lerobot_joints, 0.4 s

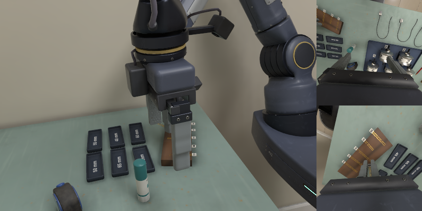R joints -3 24 7 112 -29 52 91, 411 -184 60, -1 0 -100, 89 46 -1, 9. L joints -30 33 -7 74 -15 82 27, 499 73 213, 0 0 -100, 0 100 0, 110. Torso joints 435. Camera 591 391 435, -23 -86 -46, -96 29 -7
{"right_j1.pos": -2.9, "right_j2.pos": 23.9, "right_j3.pos": 6.6, "right_j4.pos": 112.0, "right_j5.pos": -29.1, "right_j6.pos": 51.7, "right_j7.pos": 91.4, "right_grip.pos": 8, "left_j1.pos": -29.6, "left_j2.pos": 33.3, "left_j3.pos": -6.8, "left_j4.pos": 73.8, "left_j5.pos": -14.8, "left_j6.pos": 81.6, "left_j7.pos": 26.9, "left_grip.pos": 100, "t1.pos": 435.0}

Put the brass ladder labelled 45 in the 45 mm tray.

{"right_j1.pos": -9.8, "right_j2.pos": 34.0, "right_j3.pos": 3.7, "right_j4.pos": 99.1, "right_j5.pos": -26.9, "right_j6.pos": 54.7, "right_j7.pos": 116.7, "right_grip.pos": 6, "left_j1.pos": -29.6, "left_j2.pos": 33.3, "left_j3.pos": -6.8, "left_j4.pos": 73.9, "left_j5.pos": -14.8, "left_j6.pos": 81.6, "left_j7.pos": 26.9, "left_grip.pos": 100, "t1.pos": 435.3}
